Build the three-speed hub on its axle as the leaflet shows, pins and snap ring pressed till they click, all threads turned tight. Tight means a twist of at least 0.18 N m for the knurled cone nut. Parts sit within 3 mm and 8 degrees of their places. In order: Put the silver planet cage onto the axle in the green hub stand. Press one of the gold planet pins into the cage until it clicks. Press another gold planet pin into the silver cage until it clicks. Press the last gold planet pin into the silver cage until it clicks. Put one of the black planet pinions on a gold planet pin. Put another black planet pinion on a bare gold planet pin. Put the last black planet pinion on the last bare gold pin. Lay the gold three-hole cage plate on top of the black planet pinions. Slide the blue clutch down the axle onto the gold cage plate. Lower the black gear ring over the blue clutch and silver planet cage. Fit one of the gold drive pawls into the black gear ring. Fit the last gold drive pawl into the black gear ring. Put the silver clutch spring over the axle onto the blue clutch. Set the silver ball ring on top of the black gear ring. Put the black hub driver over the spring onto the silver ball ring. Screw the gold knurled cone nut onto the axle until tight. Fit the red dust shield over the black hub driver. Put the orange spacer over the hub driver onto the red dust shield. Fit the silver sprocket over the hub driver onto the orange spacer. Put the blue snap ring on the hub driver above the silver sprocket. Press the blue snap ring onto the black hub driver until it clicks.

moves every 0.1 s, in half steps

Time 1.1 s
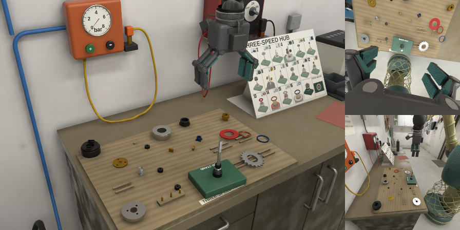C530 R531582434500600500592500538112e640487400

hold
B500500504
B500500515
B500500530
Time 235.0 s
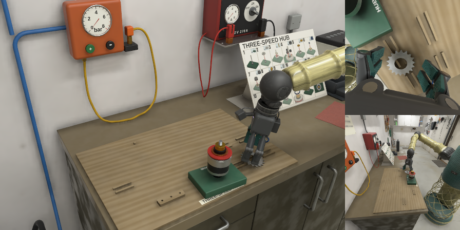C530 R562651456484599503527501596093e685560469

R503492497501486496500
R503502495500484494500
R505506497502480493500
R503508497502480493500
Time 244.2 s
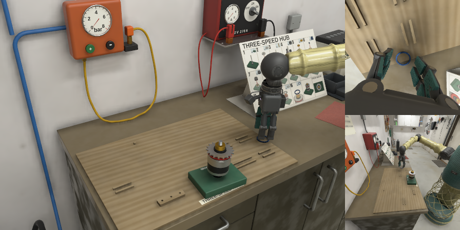C530 R579650484500600500508500600057e696570467

R503522503
R500510500
hold
hold
hold
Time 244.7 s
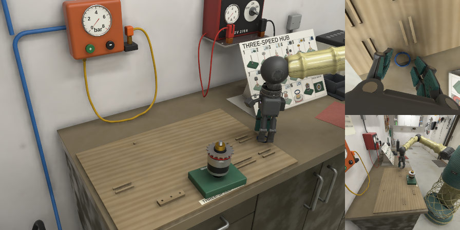C530 R579653485500600500508500600057e695571467

hold
R499512498
R500524500
R500520500
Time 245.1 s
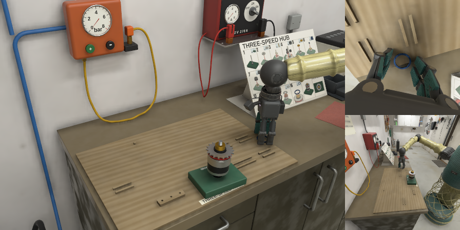C530 R579656485500600500508500600057e695571467

hold
R499500498500500500490
R499500498500500500460
R499502498500500500490
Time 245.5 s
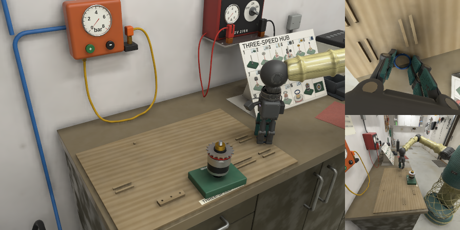C530 R579656485500600500508500600040e695571467

R501504498500500500460
hold
hold
hold
hold
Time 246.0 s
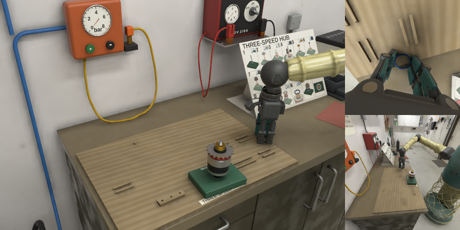C530 R580656485500600500508500600040e695571467

R500504500
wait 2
R494484491
R485462481
R470446467e480466501
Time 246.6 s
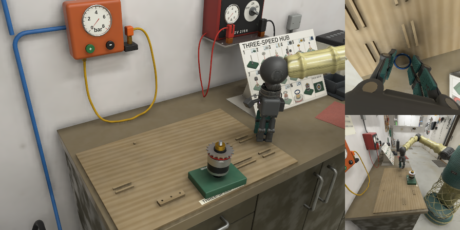C530 R577651482500600500508500600040e694569467

R458440451e466454503
R449438441
R444436437
R444436437
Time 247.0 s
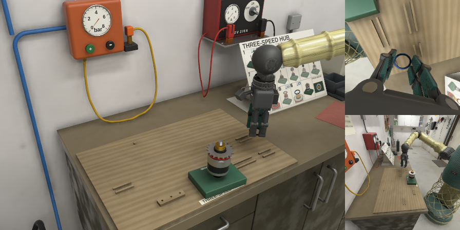C530 R566638470500600501508499600040e685556467

R445438436e445436494
R443438435e445442494
R442438433e442440491
R442440433e438438486
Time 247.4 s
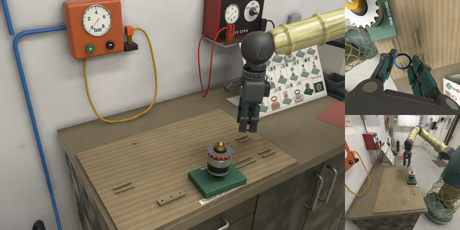C530 R554624456500600501508499600040e672542466

R442444433e438442484
R443452435e436448484
R444464437e436452484
R444484437e430458486
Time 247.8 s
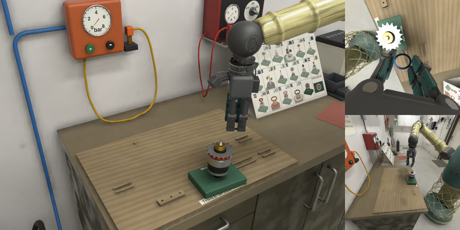C530 R541615442500600501508499600040e658530462

R446502438e428466488
R455514448e438478492
R467520461e453490496
R482526480e469500500
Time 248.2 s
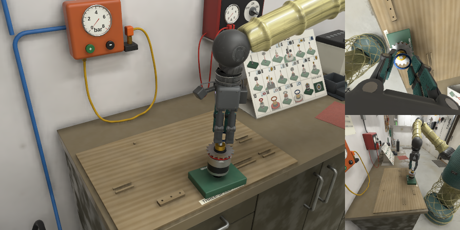C530 R533619432501600500508500600040e644524460

R492528492e483506505
R497518497
hold
R500500500
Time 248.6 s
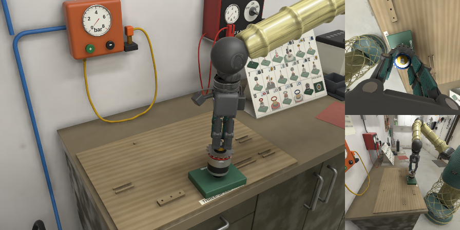C530 R532622431500600500508500600040e641525461

R500500500
hold
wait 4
R499512498
R497522497
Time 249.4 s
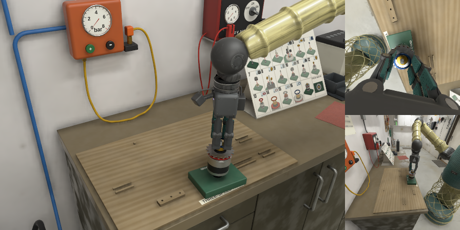C530 R532623431500600500508500600040e641525461

R498520499
R500510500
R500508500
R499510498
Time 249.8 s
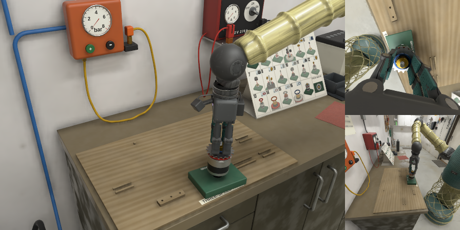C530 R532626431500600500508500600040e640525462

R499508498
hold
hold
hold
R499500498500500500510
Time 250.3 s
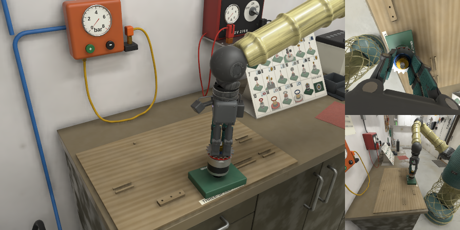C530 R532627431500600500508500600040e639525462

hold
hold
hold
R500498500
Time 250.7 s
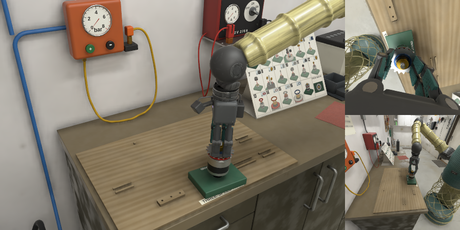C530 R532627431500600500508500600050e639525462

R500492500
R498488501
R498490499
R499496498
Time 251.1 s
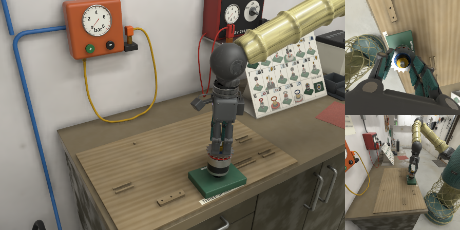C530 R532625431500600500508500600050e640525461

hold
R500500500500500500484
hold
hold
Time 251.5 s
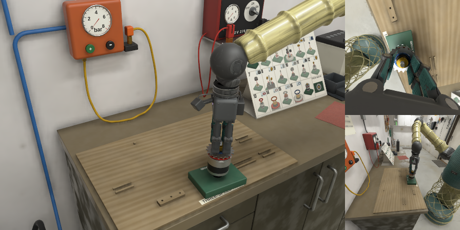C530 R532625431500600500508500600034e640525461

hold
hold
R500504500e499508504
R500508500
hold
